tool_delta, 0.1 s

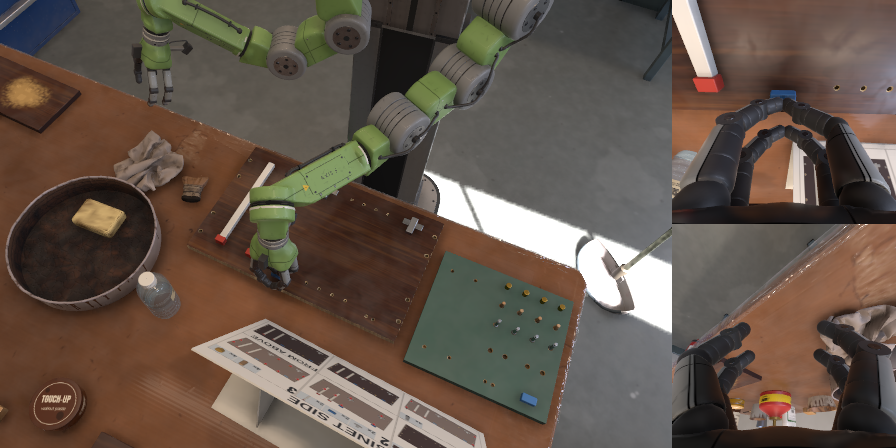R -446 969 943, -30 94 -16, 50 1 -87, 72, tips 18 -44 146, 18 44 146, -18 44 146, -18 -44 146. L -106 1016 444, -6 99 -12, 90 0 -43, 0, tips 18 4 146, 18 -7 146, -18 -4 146, -18 7 146. Base. Camera 1064, 2 87 50, 100 -3 0

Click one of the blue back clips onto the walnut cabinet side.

R499501501500500500501t500500500i500500500m500500500r500500500 L499499497500500500500t500489495i500515493m500517491r500484492 B500500500
